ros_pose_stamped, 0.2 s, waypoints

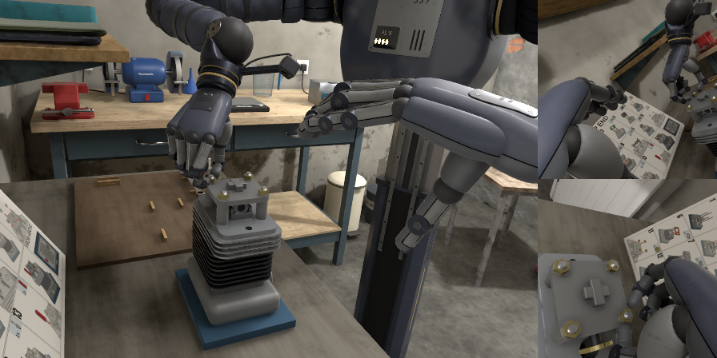R 520 -80 1053, 0 0 -100, 91 42 0, 11, tips 17 28 107, 18 66 108, 6 43 74, -10 40 66, -21 39 59. L 594 196 1166, 3 -65 -76, -4 76 -65, 96, tips 15 12 123, 21 -106 124, 4 -107 125, -13 -107 121, -28 -103 103. Base. Camera 895 335 1286, -72 -58 -36, -65 76 7
right_pose: {position: {x: 0.5201, y: -0.0802, z: 1.0533}, orientation: {x: -0.540, y: -0.842, z: 0.000, w: 0.000}}
right_gripper: {position: 0.0114}
right_thumb: {thumb_x: 0.0173, thumb_y: 0.0282, thumb_z: 0.1067}
right_index: {index_x: 0.0177, index_y: 0.0659, index_z: 0.1080}
right_middle: {middle_x: 0.0064, middle_y: 0.0432, middle_z: 0.0744}
right_ring: {ring_x: -0.0099, ring_y: 0.0399, ring_z: 0.0658}
right_little: {little_x: -0.0209, little_y: 0.0386, little_z: 0.0594}
left_pose: {position: {x: 0.5937, y: 0.1956, z: 1.1658}, orientation: {x: -0.022, y: 0.939, z: -0.344, w: 0.009}}
left_gripper: {position: 0.0960}
left_thumb: {thumb_x: 0.0153, thumb_y: 0.0124, thumb_z: 0.1229}
left_index: {index_x: 0.0213, index_y: -0.1058, index_z: 0.1242}
left_middle: {middle_x: 0.0044, middle_y: -0.1066, middle_z: 0.1250}
left_ring: {ring_x: -0.0126, ring_y: -0.1069, ring_z: 0.1215}
left_little: {little_x: -0.0279, little_y: -0.1030, little_z: 0.1030}
base: {forward: 0.0000, left: 0.0000, turn_left: 0.000}

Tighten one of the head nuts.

right_pose: {position: {x: 0.5215, y: -0.0790, z: 1.0539}, orientation: {x: -0.349, y: -0.937, z: 0.000, w: -0.001}}
right_gripper: {position: 0.0075}
right_thumb: {thumb_x: 0.0173, thumb_y: 0.0322, thumb_z: 0.1067}
right_index: {index_x: 0.0177, index_y: 0.0618, index_z: 0.1079}
right_middle: {middle_x: 0.0064, middle_y: 0.0433, middle_z: 0.0738}
right_ring: {ring_x: -0.0099, ring_y: 0.0399, ring_z: 0.0660}
right_little: {little_x: -0.0206, little_y: 0.0386, little_z: 0.0593}
left_pose: {position: {x: 0.5938, y: 0.1957, z: 1.1658}, orientation: {x: -0.022, y: 0.939, z: -0.344, w: 0.009}}
left_thumb: {thumb_x: 0.0158, thumb_y: 0.0116, thumb_z: 0.1235}
left_index: {index_x: 0.0213, index_y: -0.1060, index_z: 0.1243}
left_middle: {middle_x: 0.0039, middle_y: -0.1060, middle_z: 0.1254}
left_little: {little_x: -0.0281, little_y: -0.1042, little_z: 0.1017}
base: {forward: -0.0002, left: 0.0000, turn_left: 0.000}
